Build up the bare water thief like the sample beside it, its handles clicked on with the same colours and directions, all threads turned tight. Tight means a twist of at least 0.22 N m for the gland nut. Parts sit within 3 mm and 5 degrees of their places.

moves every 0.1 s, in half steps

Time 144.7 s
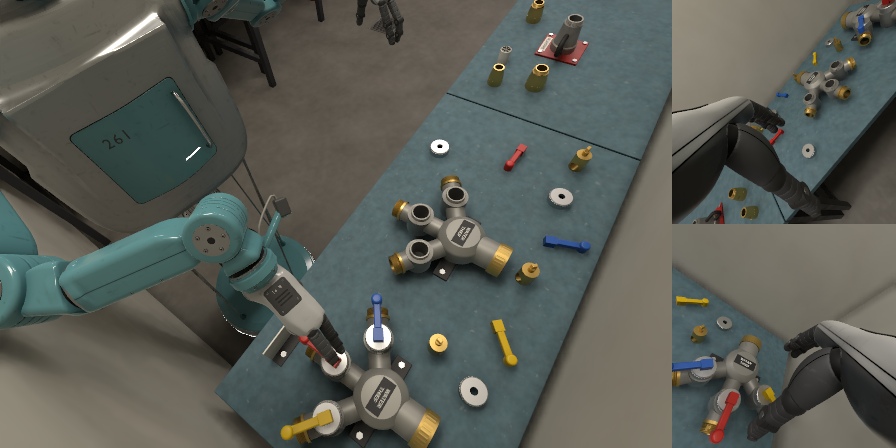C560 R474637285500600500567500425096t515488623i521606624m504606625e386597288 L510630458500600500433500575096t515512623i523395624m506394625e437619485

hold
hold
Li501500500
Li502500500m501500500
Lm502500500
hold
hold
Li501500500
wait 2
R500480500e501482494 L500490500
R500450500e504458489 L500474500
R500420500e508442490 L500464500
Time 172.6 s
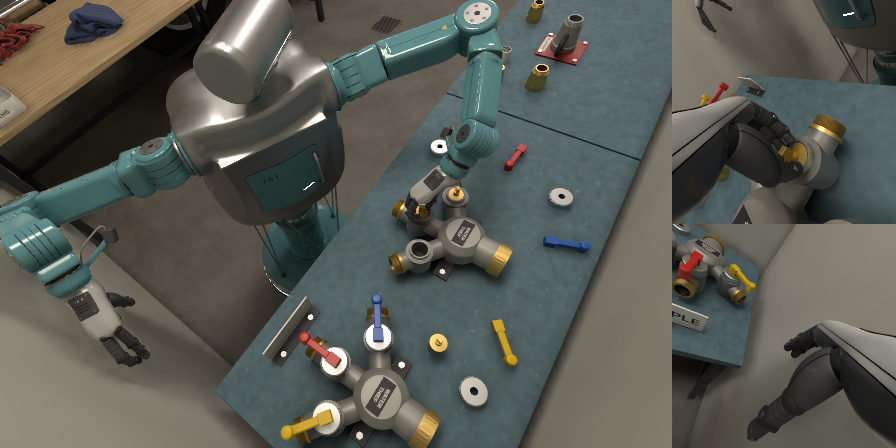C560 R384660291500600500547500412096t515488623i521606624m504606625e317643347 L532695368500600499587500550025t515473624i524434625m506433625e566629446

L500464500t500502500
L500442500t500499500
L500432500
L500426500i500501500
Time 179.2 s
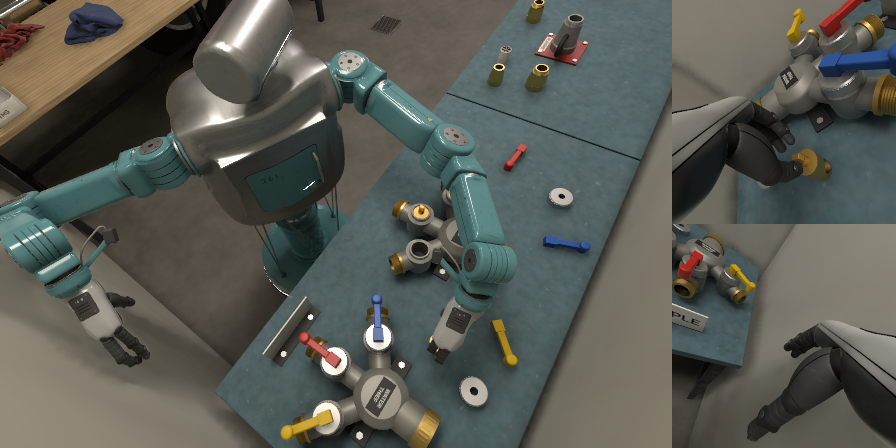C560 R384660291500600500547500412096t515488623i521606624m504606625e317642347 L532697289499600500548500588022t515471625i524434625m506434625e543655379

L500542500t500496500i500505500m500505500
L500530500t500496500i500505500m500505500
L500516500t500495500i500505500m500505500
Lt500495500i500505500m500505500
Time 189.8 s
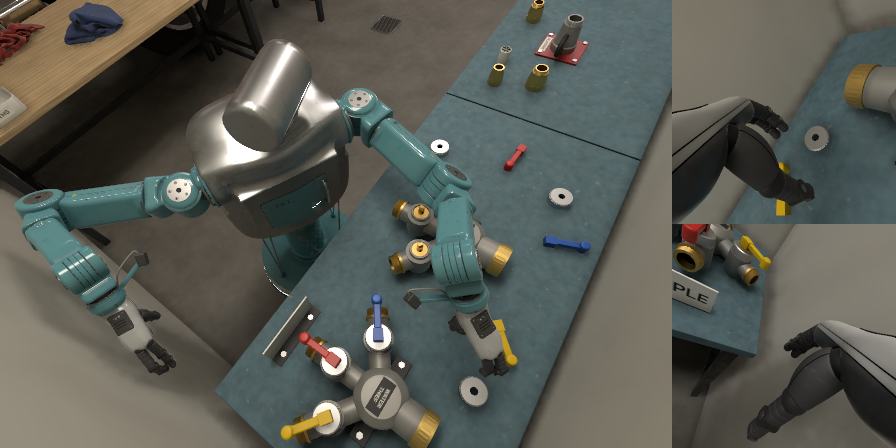C560 R384684290500600501547501412096t515488623i521606624m504606625e317651355 L543686282500600501447499585077t515499624i524407625m506407625e542671366

R499524504e509512521 L498520502e501556479
R498508502498500500500e506502517 L497504503e496534484
Le494512493
hold
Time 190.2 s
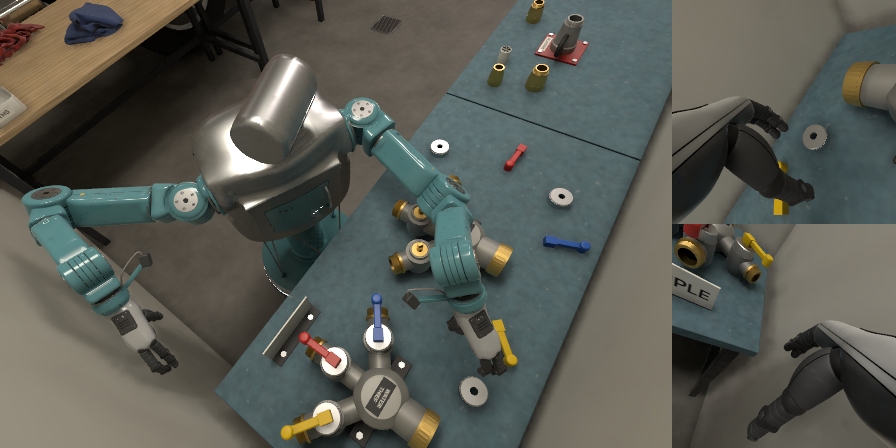C560 R384686291500600500547500412096t515488623i521606624m504606625e318652358 L543687283500600500447500585077t515499624i524407625m506407625e541678363

R498502500 L500504500500500500500
hold
hold
L505510485
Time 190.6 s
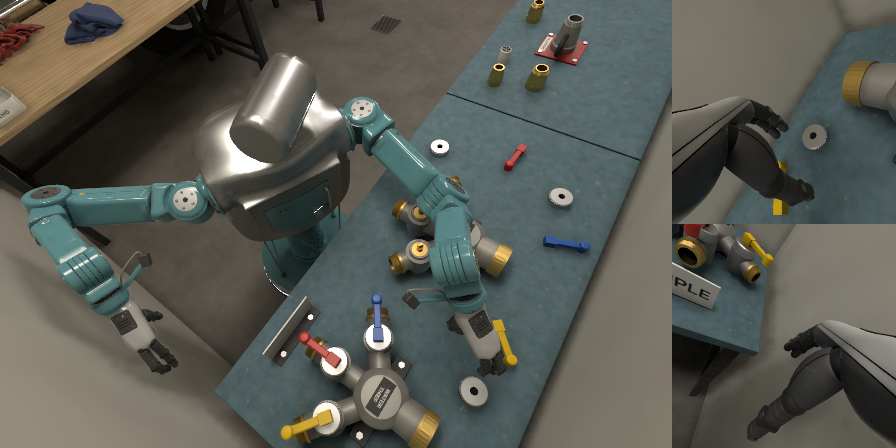C560 R384686291500600500547500412096t515488623i521606624m504606625e318652358 L543687283500600500447500585077t515499624i524407625m506407625e541678363

L513524460
L518542436
L522556423
L520562434
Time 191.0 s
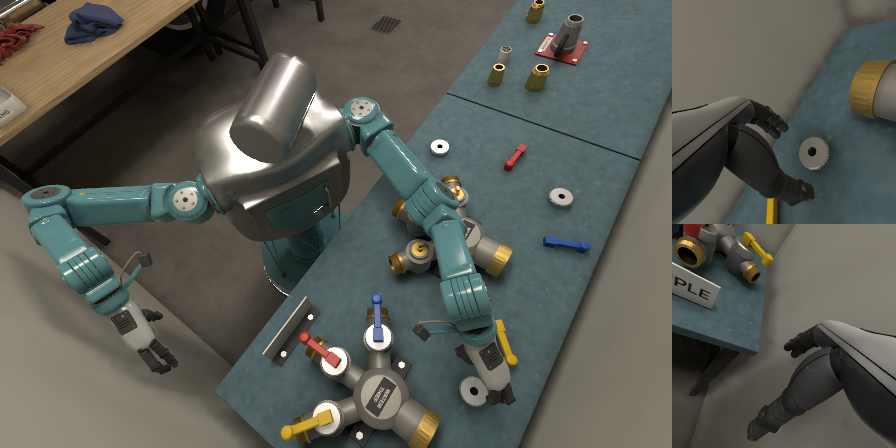C560 R384686291500600500547500412096t515488623i521606624m504606625e318652358 L547697269500600501447499585077t515499624i524407625m506407625e534675358

L515556458
L508538480
L502518491
hold
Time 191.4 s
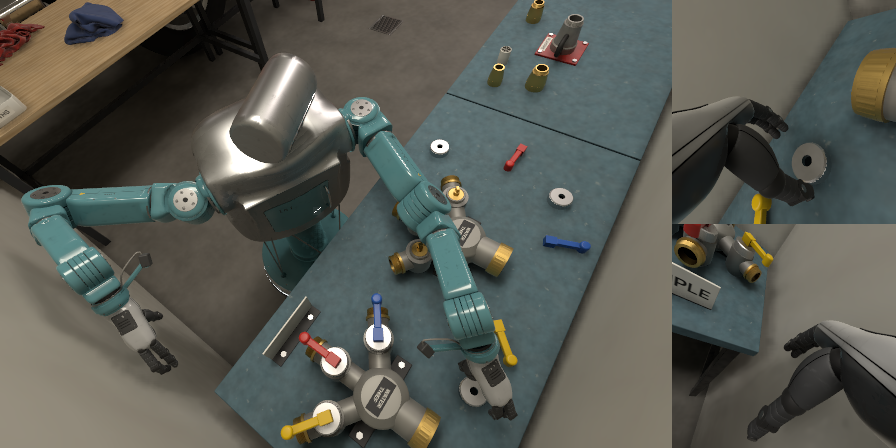C560 R384686291500600500547500412096t515488623i521606624m504606625e318652358 L548703265500600501447499585077t515499624i524407625m506407625e529674356

hold
L502504500t500497500i500502500m500501500
L502520500498500500500t500493500i500506500m500505500
L500536498i500506500
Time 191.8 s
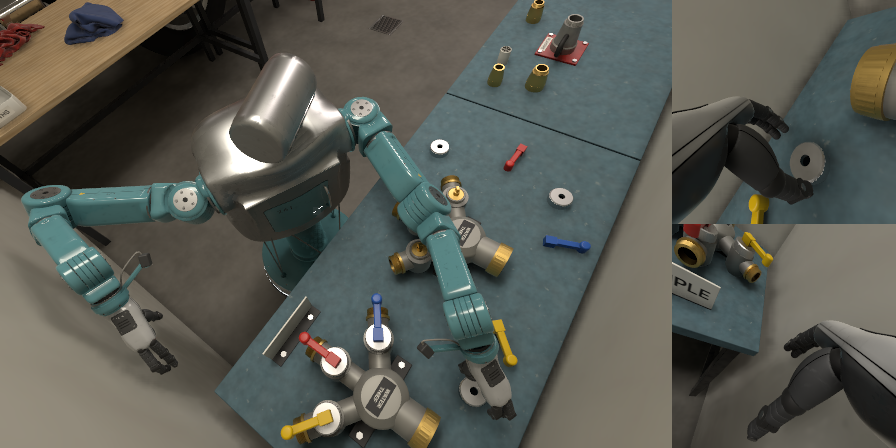C560 R384686291500600500547500412096t515488623i521606624m504606625e318652358 L548706265500600500447500585070t515495624i524411625m506410625e530675356

L500546498t500493500i500506500m500505500
L498544498t500494500i500506500m500505500
L500538500t500495500i500506500m500505500
L500528500t500495500i500506500m500505500
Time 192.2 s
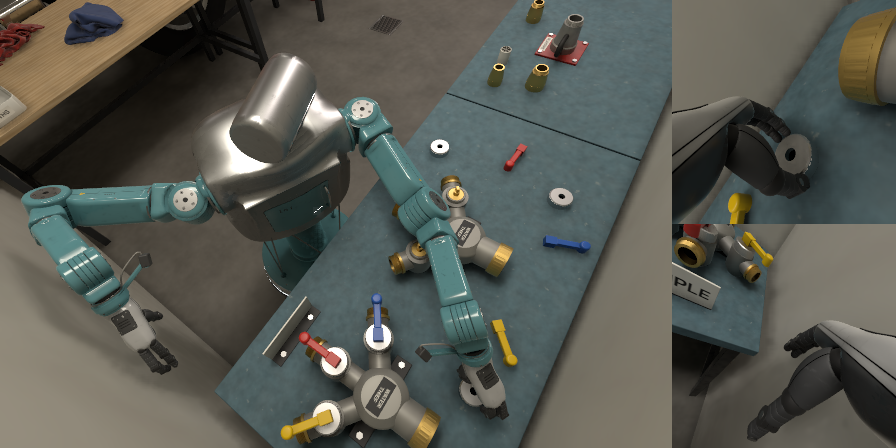C560 R384686291500600500547500412096t515488623i521606624m504606625e318652358 L548715265500600500447500585057t515489624i524418625m506416625e530681357

L500514500t500496500i500505500m500505500
Lt500501500i500501500m500505500
Lm500505500
Lt500500501m500499500
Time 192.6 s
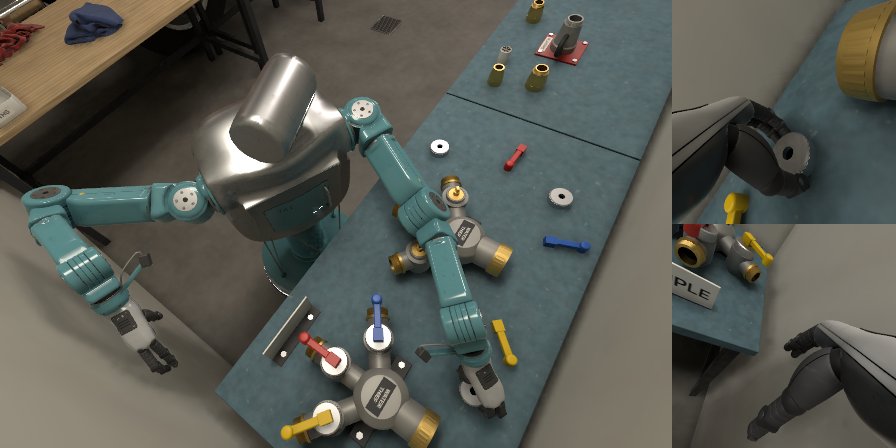C560 R384686291500600500547500412096t515488623i521606624m504606625e318652358 L548715265500600500447500585054t515489624i524420625m506421625e530682357

Lt501492500i500503500m500501500
Lt501484499i499507500m500504499
Lt501481497i499509499m500508498
Lm500508498
Lt501483497i499511499m500509498
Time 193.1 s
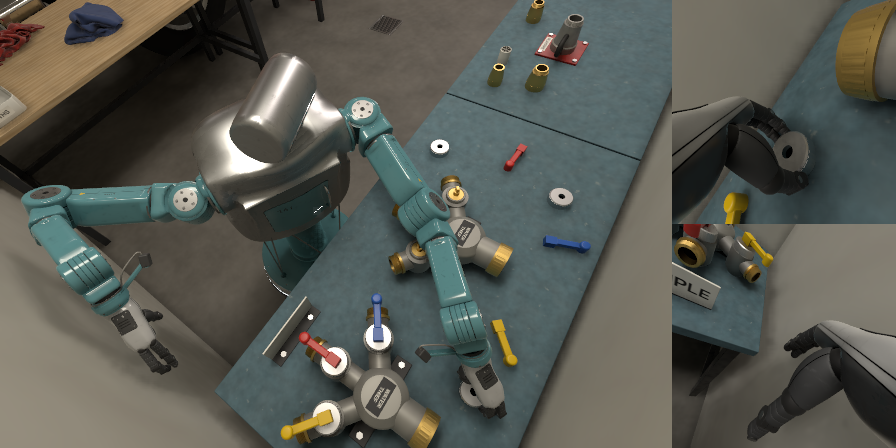C560 R384686291500600500547501412096t515488623i521606624m504606625e318652358 L548716265500600500447500585051t515486624i524420625m506421625e530682357

L500486500
L499460504500502500500
L493434522498506500500
L487418550498514498500
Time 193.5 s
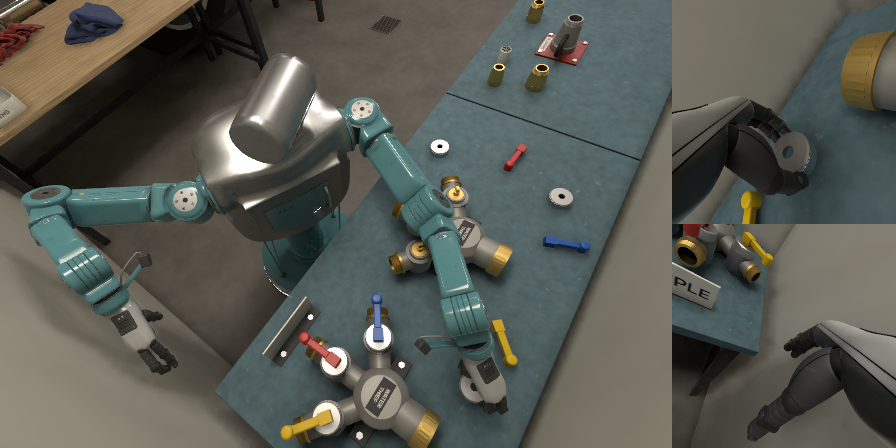C560 R384686290500600500547501412096t515488623i521606624m504606625e318652358 L547708267500600499449501586051t515486624i524421625m506421625e532681358

L483422578500520500500e566516545
R502500502500500500500 L479442599502524500500
R509494502 L502494500498502500500 B500500500
B500500500
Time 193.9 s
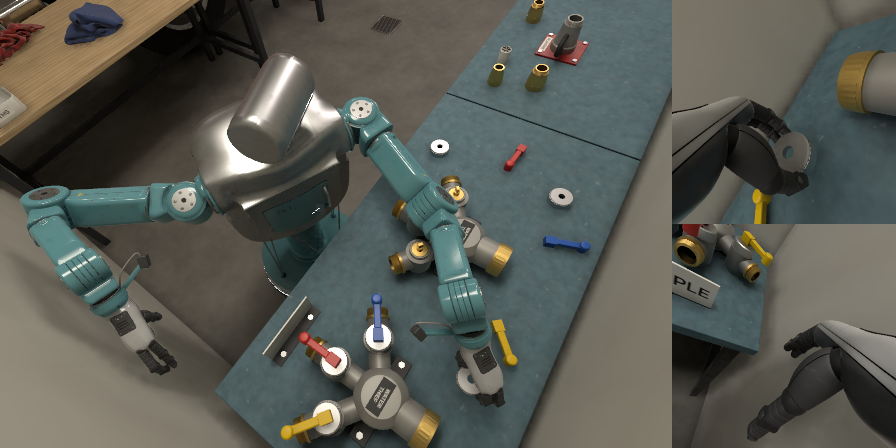C560 R383686290500600501547500412096t515488623i521606624m504606625e318652358 L545702270501600498453502588050t515486624i524421625m506421625e536681360

L501494504498502500500
L500492502
hold
L505500497
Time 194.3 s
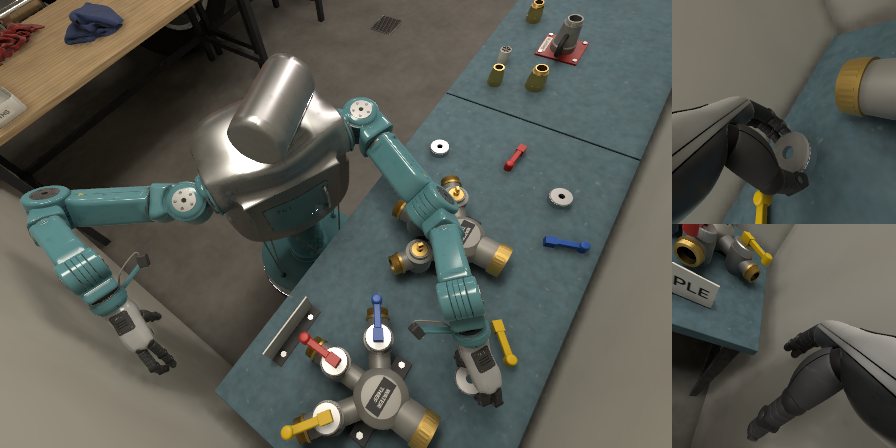C560 R383686290500600501547500412096t515488623i521606624m504606625e318652358 L544700269501600497454503589050t515486624i524421625m506421625e536681360

L502496491
L497488488
L493488489
hold
